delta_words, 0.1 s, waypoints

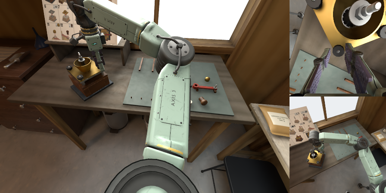R -210 351 515, 0 100 0, -39 0 92, 35. Base. Camera 486, 0 75 66, 100 0 0

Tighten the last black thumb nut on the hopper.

R left 1 up 1 away 2 ccw 52 close 1 B500500500
